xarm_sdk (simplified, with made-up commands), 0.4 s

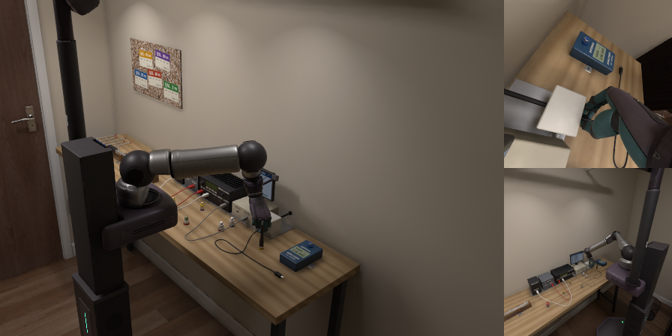R 545 -62 47, 7 23 -97, -21 -95 -24, 7, tips 15 38 124, 25 59 127, 7 60 126, -10 43 56, -22 41 51. Base. Camera -537 -1163 969, 62 67 -40, 74 -67 4
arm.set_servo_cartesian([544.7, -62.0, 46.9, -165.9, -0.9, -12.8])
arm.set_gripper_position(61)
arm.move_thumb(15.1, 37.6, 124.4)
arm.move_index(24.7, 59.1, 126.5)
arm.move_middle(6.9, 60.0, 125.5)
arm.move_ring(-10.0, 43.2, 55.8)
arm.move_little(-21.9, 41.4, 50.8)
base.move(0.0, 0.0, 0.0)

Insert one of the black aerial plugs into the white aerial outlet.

arm.set_servo_cartesian([542.4, -62.4, 47.3, -165.9, -0.8, -12.8])
arm.set_gripper_position(243)
arm.move_thumb(15.3, 24.4, 124.0)
arm.move_index(24.6, 68.4, 124.8)
arm.move_middle(6.2, 68.2, 124.8)
arm.move_ring(-9.9, 40.9, 64.7)
arm.move_little(-20.8, 39.0, 58.5)
base.move(-0.1, 0.0, 0.0)
